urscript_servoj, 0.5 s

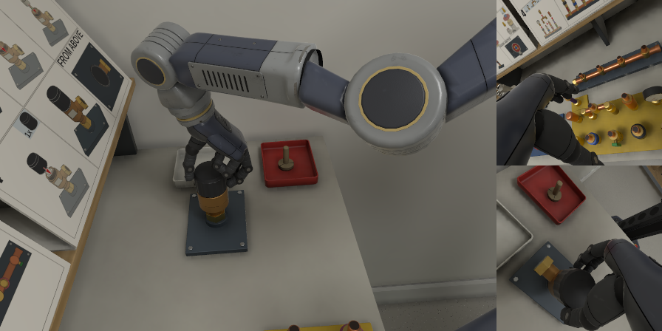R joints 20 61 51 38 -54 -100 139, 483 -524 121, 34 -4 -94, -93 13 -34, 56, tips 15 11 125, 24 83 125, 5 82 126, -10 43 56, -22 42 51. L joints -71 35 31 104 -40 -98 21, 425 -52 263, 0 0 -100, -100 0 0, 96, tips 15 12 123, 21 -106 124, 4 -106 125, -13 -107 122, -28 -104 102. Torso joints 673. Base. Camera 582 4 591, -23 -73 -65, -94 35 -6
servoj([0.3418, 1.0628, 0.8827, 0.6551, -0.9350, -1.7510, 2.4307]) # right
rq_move(106) # right
set_thumb([0.015, 0.011, 0.125]) # right
set_index([0.024, 0.083, 0.125]) # right
set_middle([0.005, 0.082, 0.126]) # right
set_ring([-0.010, 0.043, 0.056]) # right
set_little([-0.022, 0.042, 0.051]) # right
servoj([-1.2392, 0.6032, 0.5379, 1.8138, -0.7016, -1.7164, 0.3695]) # left
rq_move(0) # left
set_thumb([0.015, 0.012, 0.123]) # left
set_index([0.021, -0.106, 0.124]) # left
set_middle([0.004, -0.106, 0.125]) # left
set_ring([-0.013, -0.107, 0.122]) # left
set_little([-0.028, -0.104, 0.102]) # left
set_torso([0.673])
set_base([0.000, 0.000, 0.0000])

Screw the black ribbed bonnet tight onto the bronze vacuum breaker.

servoj([0.2834, 0.9720, 0.8078, 0.8161, -0.9266, -1.6708, 1.8103]) # right
rq_move(69) # right
set_thumb([0.015, 0.005, 0.125]) # right
set_index([0.024, 0.089, 0.125]) # right
set_middle([0.006, 0.089, 0.126]) # right
set_ring([-0.010, 0.041, 0.061]) # right
set_little([-0.021, 0.040, 0.056]) # right
servoj([-1.2392, 0.6038, 0.5376, 1.8144, -0.7020, -1.7172, 0.3690]) # left
set_base([0.000, 0.000, 0.0001])
